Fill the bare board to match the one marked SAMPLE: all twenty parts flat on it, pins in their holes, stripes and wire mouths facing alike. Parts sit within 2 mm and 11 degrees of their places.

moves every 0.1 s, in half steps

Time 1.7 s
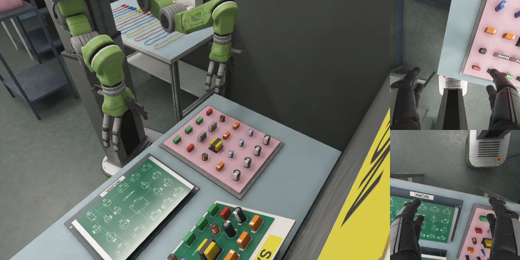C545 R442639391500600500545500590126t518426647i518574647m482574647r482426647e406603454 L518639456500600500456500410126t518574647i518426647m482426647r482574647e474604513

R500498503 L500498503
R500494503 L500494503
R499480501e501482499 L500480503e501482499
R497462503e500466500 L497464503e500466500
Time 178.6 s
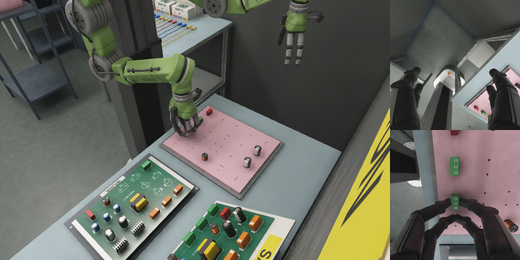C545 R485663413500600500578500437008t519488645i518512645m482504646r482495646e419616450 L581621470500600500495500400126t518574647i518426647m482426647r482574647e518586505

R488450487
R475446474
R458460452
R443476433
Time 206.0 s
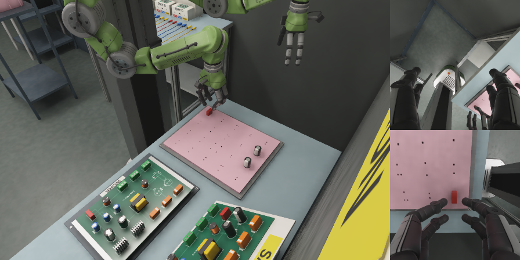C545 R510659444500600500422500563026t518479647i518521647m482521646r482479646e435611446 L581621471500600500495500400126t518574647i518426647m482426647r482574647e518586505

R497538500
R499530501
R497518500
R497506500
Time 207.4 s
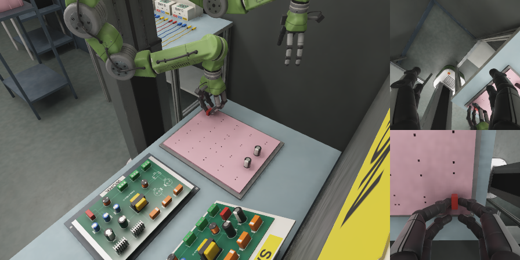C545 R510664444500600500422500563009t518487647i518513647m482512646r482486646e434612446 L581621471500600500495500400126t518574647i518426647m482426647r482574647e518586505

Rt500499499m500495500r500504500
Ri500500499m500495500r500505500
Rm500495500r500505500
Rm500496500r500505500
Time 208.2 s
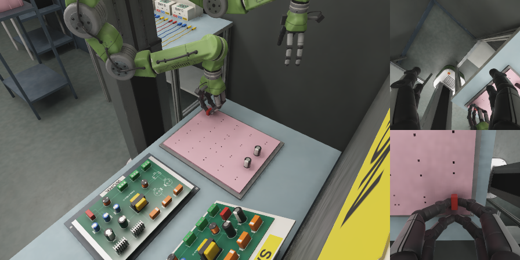C545 R510664444500600500422500563006t518488646i518510646m482504646r482494646e434612446 L581621471500600500495500400126t518574647i518426647m482426647r482574647e518586505

Ri500457467m500458464r500542465
Ri500457467m500458464
hold
Rt500530481
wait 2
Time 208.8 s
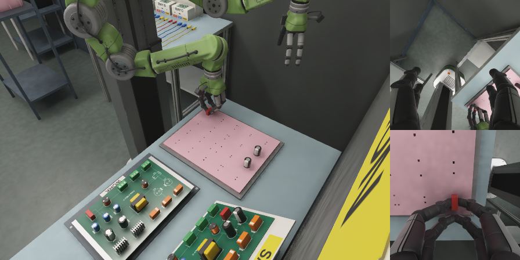C545 R510664444500600500422500563005t518489645i518510646m482504645r482495645e434612446 L581621471500600500495500400126t518574647i518426647m482426647r482574647e518586505

R497478500
R497458497
R486446480
R473446460
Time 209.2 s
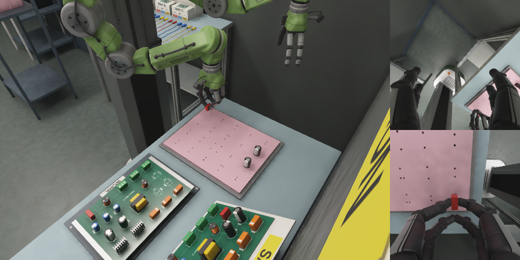C545 R509655441501600500422500563005t518489645i518510646m482504645r482495645e434611446 L581621471500600500495500400126t518574647i518426647m482426647r482574647e518586505

R457460436
R446478416
R439492406
R441498405
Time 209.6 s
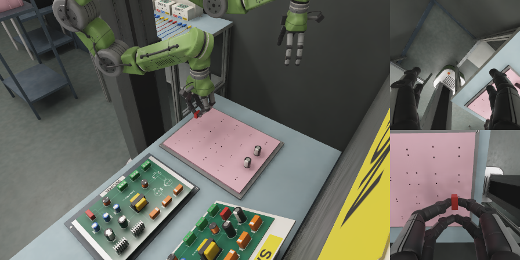C545 R497651423501600501422500563005t518489645i518510646m482504645r482495645e427609446 L581621471500600500495500400126t518574647i518426647m482426647r482574647e518586505

R441500405
R439500406
R439500406
R439502406
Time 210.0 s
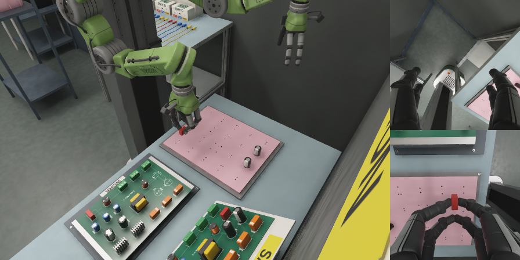C545 R485651403501600501422500563005t518489645i518510646m482504645r482495645e425607447 L581621471500600500495500400126t518574647i518426647m482426647r482574647e518586505

R439500406
R441500405
R441502405
R441508408
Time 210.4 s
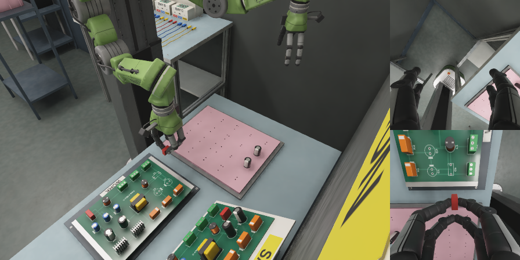C545 R473651382501600501422500563005t518489645i518510646m482504645r482495645e428606444 L581621470500600500495500400126t518574647i518426647m482426647r482574647e518586505

R449522422
R461534441
R477536467
R492534488
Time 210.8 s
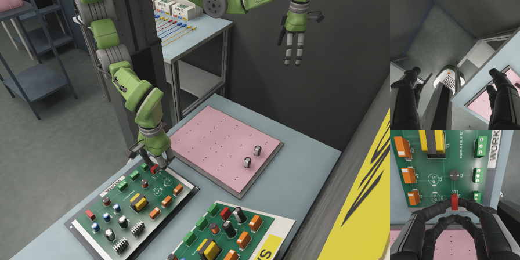C545 R466658371500600501422500563005t518489645i518510646m482504645r482495645e430607439 L581621470500600500495500400126t518574647i518426647m482426647r482574647e518586505

R497522500
hold
hold
hold
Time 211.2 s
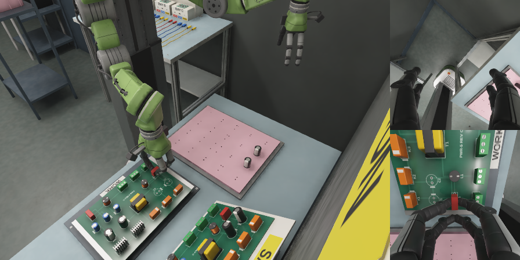C545 R466660371500600500422500563005t518489645i518510646m482504645r482495645e430608439 L581621471500600500495500400126t518574647i518426647m482426647r482574647e518586505

R500502503500502500500
R500506503
R500508503
R499508501
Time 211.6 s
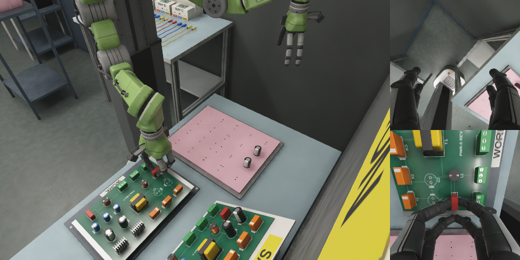C545 R466662372500600500423500563005t518489645i518510646m482504645r482495645e430609439 L581621470500600500495500400126t518574647i518426647m482426647r482574647e518586505

R499508501
R499508501
hold
hold
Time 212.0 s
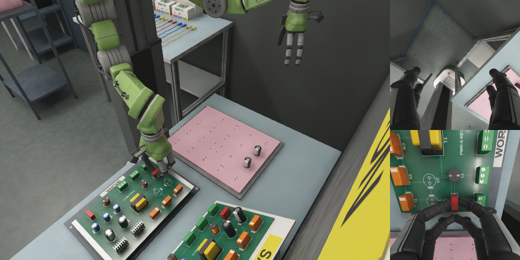C545 R466663372500600500423500563005t518489645i518510646m482504645r482495645e430609439 L581621470500600500495500400126t518574647i518426647m482426647r482574647e518586505

hold
R499500501t500516492i500475486m500476485r500524486
Rt500501500i500499500m500499500r500501500
Rt500499500i500501500m500501500r500499500
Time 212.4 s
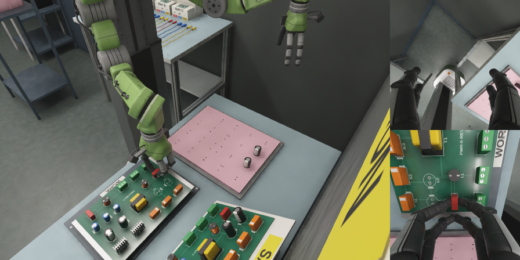C545 R466663372500600500423500563008t518488646i518511646m482505646r482493646e430609439 L581621470500600500495500400126t518574647i518426647m482426647r482574647e518586505

Rt500499500i500501500m500501500r500499500
Rt500499499i500501499m500501499r500499499
Rt500498499i500502499m500502499r500498499
Rt500496500i500503500m500503500r500497500
Ri500503500m500502500r500498500
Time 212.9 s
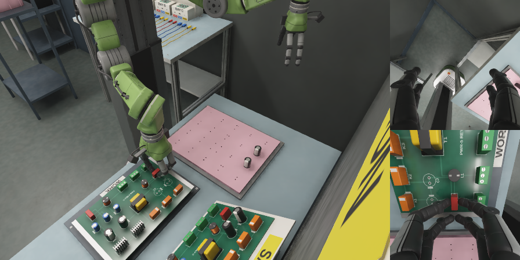C545 R466663372500600500423500563013t518485645i518514646m482507645r482491645e430609439 L581621470500600500495500400126t518574647i518426647m482426647r482574647e518586505

Rm500506501r500494501
Rt500500501i500502501m500508501r500494501
R499490501500502500500
R501472501m500505500r500497500
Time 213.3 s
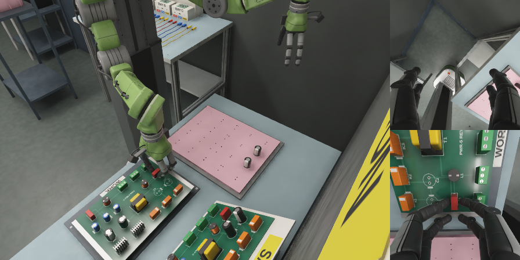C545 R466662372500600500423500564018t518483646i518517646m482514646r482485647e430609439 L581621470500600500495500400126t518574647i518426647m482426647r482574647e518586505

R520460503500516500500r500498500
R545456507500540500500
R568464508500564500500t500499500
R578478507500580500500
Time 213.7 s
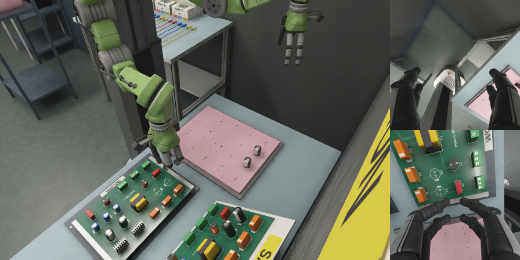C545 R475654373500600500443500582018t518483646i518517647m482517646r482483647e433607436 L581621471500600500495500400126t518574647i518426647m482426647r482574647e518586505

R580490507500588500500
R578496507500592500500
R575498507500592497500
R572498507500592497500
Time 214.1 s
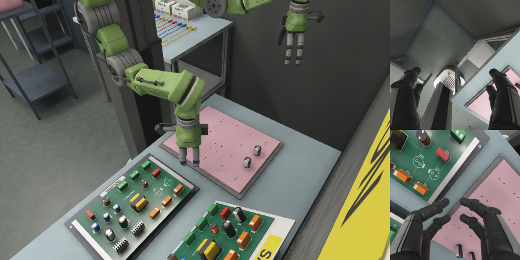C545 R492653374499600500507500600018t518482646i518517647m482517646r482483647e441608430 L581621470500600500495500400126t518574647i518426647m482426647r482574647e518586505

R569498506500592497500
R568498508499592499500
R566498509500592500500
R566496509501592499500
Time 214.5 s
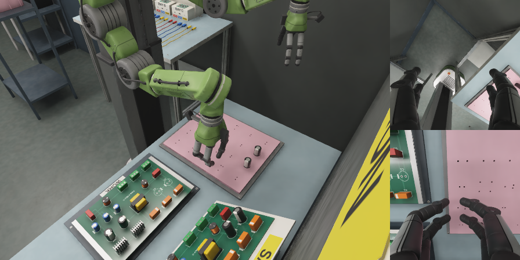C545 R508653376499600500569501572018t518482646i518517647m482517646r482483647e451607425 L581621470500600500495500400126t518574647i518426647m482426647r482574647e518586505

R563498512500592497500
R559498513499592499500
R559498516499592499500
R560496517499592499500
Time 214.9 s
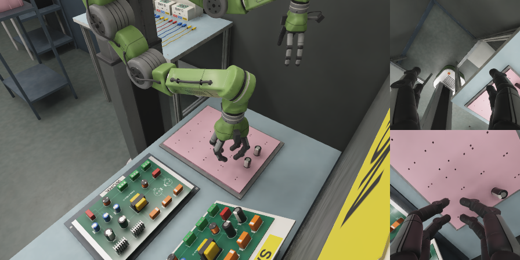C545 R522653378499600500599501512018t518482646i518517647m482517646r482483647e460604422 L581621470500600500495500400126t518574647i518426647m482426647r482574647e518586505

R562498522499592499500
R561498525500592497500
R560498523500580497500
R557500520499556499500
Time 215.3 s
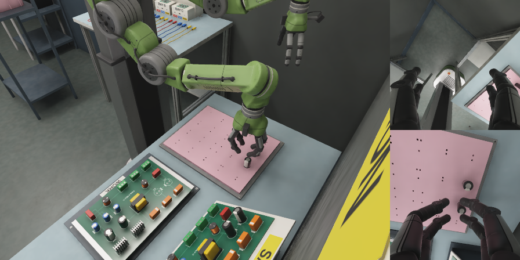C545 R535653383499600500586501449018t518482646i518517647m482517646r482483647e469600421 L581621471500600500495500400126t518574647i518426647m482426647r482574647e518586505

R546504517499532499500
R525512509500514497500
R508512503500504497500
R500506500
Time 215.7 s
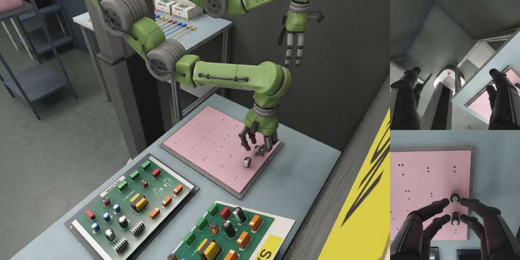C545 R543656385499600500577501437018t518482646i518517647m482517646r482483647e474597421 L581621471500600500495500400126t518574647i518426647m482426647r482574647e518586505

R497500500
hold
hold
R497504500t500495500i500505500m500505500r500495500
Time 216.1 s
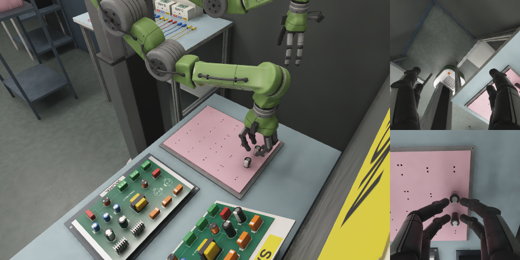C545 R543656385500600500577500437018t518482646i518517647m482517646r482483647e474597421 L581621471500600500495500400126t518574647i518426647m482426647r482574647e518586505

R497510500
R497512500
R497512500
R496516501i500501500r500499500
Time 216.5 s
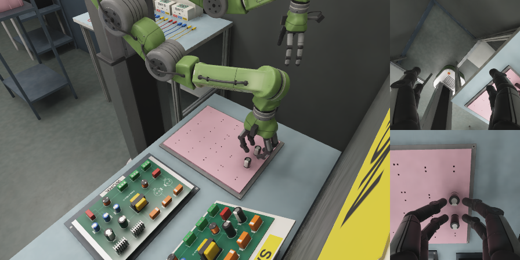C545 R543659385500600500577500437028t518478646i518522647m482522646r482478647e474597421 L581621471500600500495500400126t518574647i518426647m482426647r482574647e518586505

R496516501
R497510500
hold
hold
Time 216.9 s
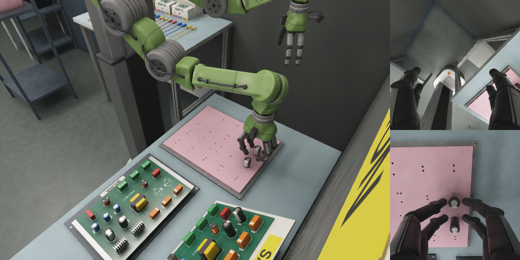C545 R543661385500600500577500437028t518478646i518522647m482522646r482478647e474597421 L581621471500600500495500400126t518574647i518426647m482426647r482574647e518586505

hold
Rt500504500i500495500m500496500r500505500
hold
Rt500504500i500495500m500496500r500505500
Rt500504500i500494500m500496500r500505500
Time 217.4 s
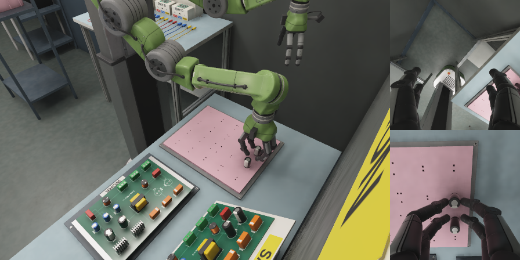C545 R543661385500600500577500437021t518481646i518518647m482518646r482483647e474598421 L581621471500600500495500400126t518574647i518426647m482426647r482574647e518586505

Rt500504500i500494500m500496500r500505500
Rt500499500i500499499m500496500r500505500
Ri500500499m500496500r500505500
Rm500496500r500505500
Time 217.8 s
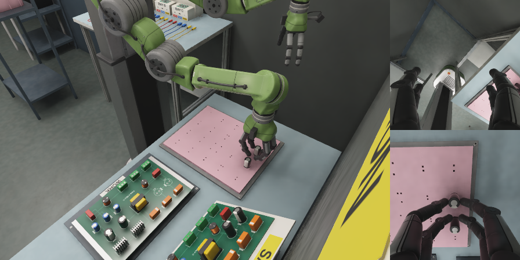C545 R543661385500600500577500437021t518480647i518517647m482514646r482488647e474598421 L581621471500600500495500400126t518574647i518426647m482426647r482574647e518586505

Rm500496500r500505500
Rm500496500r500505500
Rm500496500r500505500
Rm500495500r500504500
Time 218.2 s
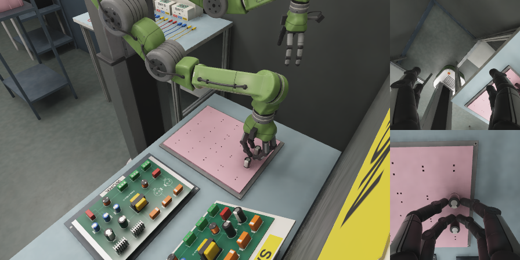C545 R543661385500600500577500437021t518480647i518517647m482509646r482494647e474598421 L581621471500600500495500400126t518574647i518426647m482426647r482574647e518586505

Rm500495500
Ri500498500m500499500r500502499
Rt500514495i500480492m500482490r500520489
Rt500527487i500463479m500466476r500536474
Rt500534480i500455467m500457464r500544462
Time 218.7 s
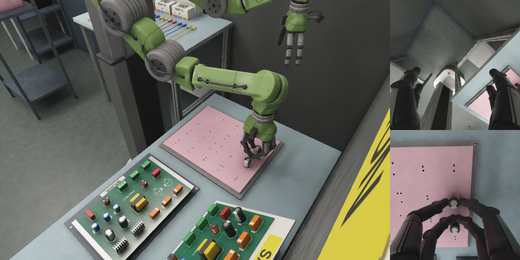C545 R543661385500600500577500437016t518483646i518515646m482506646r482496646e474598421 L581621471500600500495500400126t518574647i518426647m482426647r482574647e518586505

hold
Rm500458466r500543464
Rt500531482
R497488503
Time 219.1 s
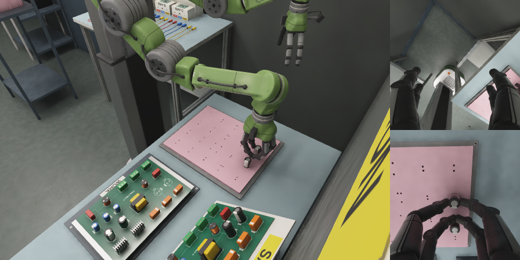C545 R543661385500600500577500437015t518484645i518515646m482506645r482497645e474598421 L581621471500600500495500400126t518574647i518426647m482426647r482574647e518586505

R497470503
R489454494500492500500
R474442484500478500500
R455450476500454500500
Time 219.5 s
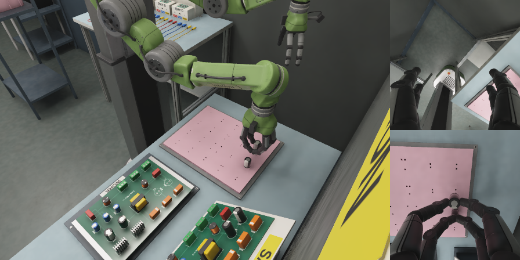C545 R540653384500600500582500443015t518484645i518515646m482506645r482497645e472598421 L581621471500600500495500400126t518574647i518426647m482426647r482574647e518586505

R442468467500426500500
R433484461501410501500
R432494462500406503500
R432498465500404503500
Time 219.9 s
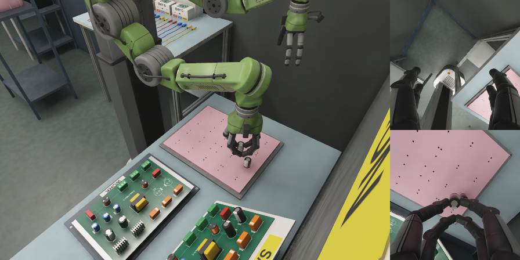C545 R527648376501600500600499500015t518484645i518515646m482506645r482497645e464601420 L581621471500600500495500400126t518574647i518426647m482426647r482574647e518586505

R433500470500404503500
R432500471500404500500
R431500474500404500500
R430498475499404501500
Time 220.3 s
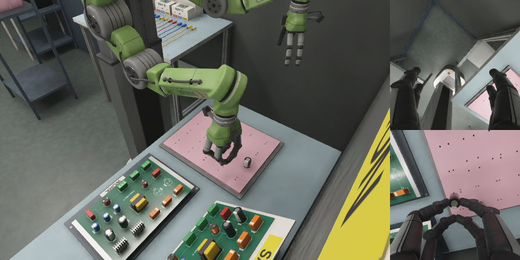C545 R513648369501600500575499566015t518484645i518515646m482506645r482497645e456603420 L581621470500600500495500400126t518574647i518426647m482426647r482574647e518586505

R429498477499404501500
R426500479500404503500
R424500481500404503500
R423500482500404500500
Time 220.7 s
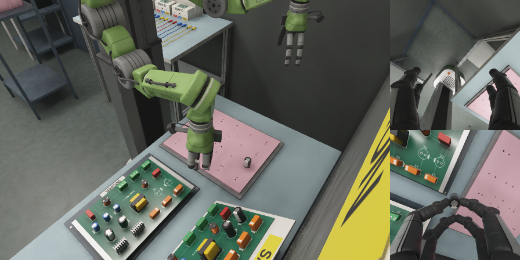C545 R497648364500600500513500599015t518484645i518515646m482506645r482497645e448604421 L581621470500600500495500400126t518574647i518426647m482426647r482574647e518586505

R420500482500404500500
R416502480499404501500
R413504480499404501500
R419514480499418501500
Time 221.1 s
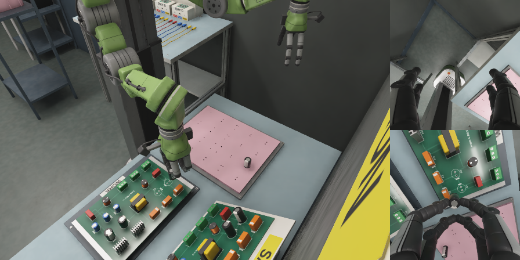C545 R479649360501600500445501583015t518484645i518515646m482506645r482497645e439603424 L581621470500600500495500400126t518574647i518426647m482426647r482574647e518586505

R428528479500440503500
R451536486500464503500
R478534494
R494526500
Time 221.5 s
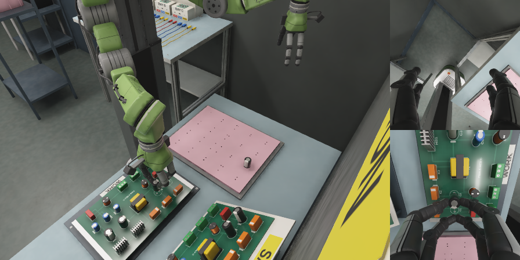C545 R468656357500600500422500563015t518484645i518515646m482506645r482497645e436604425 L581621470500600500495500400126t518574647i518426647m482426647r482574647e518586505

hold
hold
R499498501
hold
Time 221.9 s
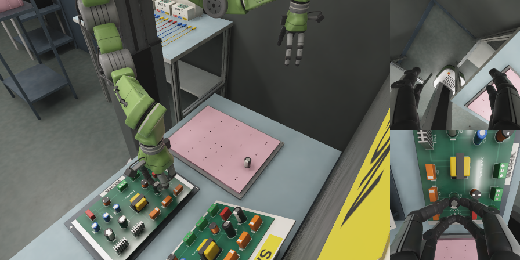C545 R468657357500600500423500563015t518484645i518515646m482506645r482497645e436605426 L581621470500600500495500400126t518574647i518426647m482426647r482574647e518586505

R499500501500494500500
R497502503500486500500
R497504503500486500500
R499508501499492499500
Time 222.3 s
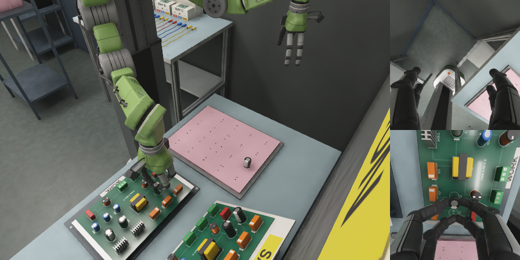C545 R468658357500600500418500558015t518484645i518515646m482506645r482497645e435605426 L581621470500600500495500400126t518574647i518426647m482426647r482574647e518586505

R500508503
R499508501500500500500
R499506501
hold
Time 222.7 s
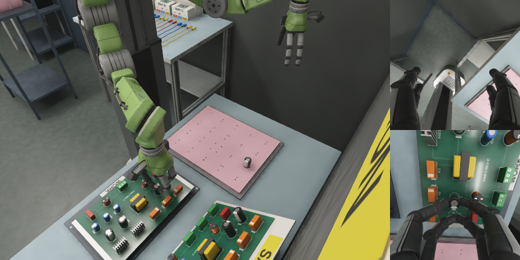C545 R468660357500600500418500557015t518484645i518515646m482506645r482497645e435605426 L581621470500600500495500400126t518574647i518426647m482426647r482574647e518586505

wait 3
Rt500524488i500464478m500466476r500534475
Rt500509497i500486495m500487494r500513494
Rt500499500i500500501m500500501r500500501
Rt500499500i500501500m500501500r500499500
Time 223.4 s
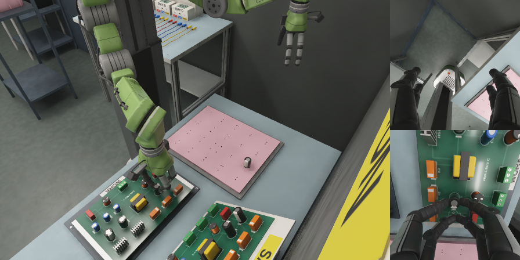C545 R468660357500600500418500557017t518483646i518516646m482507646r482496646e435605426 L581621470500600500495500400126t518574647i518426647m482426647r482574647e518586505

Rt500499499i500501499m500501499r500499499
Rt500499500i500502499m500501499r500499499
Rt500495500i500505500m500506500r500494500
Rt500491500i500507500m500513500r500487500
